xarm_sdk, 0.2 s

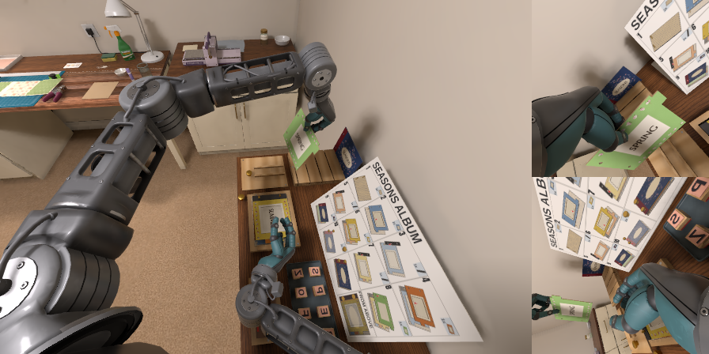R 400 200 125, 61 76 23, 66 -33 -67, 21, tips 15 29 125, 24 65 125, 6 65 125, -10 41 66. L 650 333 244, -12 41 -90, -78 52 35, 0, tips 15 -40 123, 22 -51 125, 7 -50 125, -10 -42 56. Base. Head 48 55. Camera 209 54 686, 39 43 -82, 74 -67 0
right.set_servo_cartesian([400.1, 199.8, 124.8, -71.0, -45.0, -52.7])
right.set_gripper_position(184)
right.move_thumb(15.2, 28.9, 124.7)
right.move_index(23.9, 64.8, 125.3)
right.move_middle(6.3, 64.6, 125.5)
right.move_ring(-10.1, 40.7, 65.8)
left.set_servo_cartesian([649.5, 333.4, 244.3, 159.0, 14.9, -129.4])
left.set_gripper_position(0)
left.move_thumb(15.1, -40.1, 123.1)
left.move_index(21.8, -51.2, 124.7)
left.move_middle(6.6, -50.4, 124.6)
left.move_ring(-9.8, -42.3, 56.1)
base.move(0.0, 0.0, 0.0)
head.move(47.6, 54.6)

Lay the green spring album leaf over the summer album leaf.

right.set_servo_cartesian([400.1, 199.6, 124.7, -71.0, -45.0, -52.7])
right.set_gripper_position(186)
right.move_thumb(15.5, 28.8, 124.7)
right.move_index(23.9, 65.3, 125.2)
right.move_middle(6.3, 64.6, 125.8)
right.move_ring(-10.1, 40.7, 65.9)
left.set_servo_cartesian([603.3, 310.2, 234.3, 151.8, 13.2, -129.2])
left.move_thumb(19.4, -72.2, 105.7)
left.move_index(19.2, -35.6, 116.9)
left.move_middle(4.5, -34.6, 115.1)
left.move_ring(-9.7, -41.9, 56.8)
base.move(0.1, 0.0, 0.0)
